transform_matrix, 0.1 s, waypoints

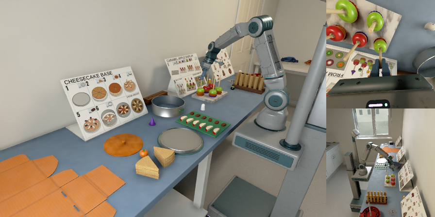R 581 -84 151, 25 11 -96, -42 91 0, 7. Base. Camera -162 1148 544, 61 -68 -42, -73 -68 3
matrix: -0.873 -0.421 0.247 0.581 -0.407 0.907 0.110 -0.084 -0.270 -0.005 -0.963 0.151; gripper: 0.007
base: 0.000 0.000 0.000

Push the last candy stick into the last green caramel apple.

matrix: -0.872 -0.422 0.249 0.581 -0.407 0.907 0.111 -0.083 -0.273 -0.005 -0.962 0.148; gripper: 0.000
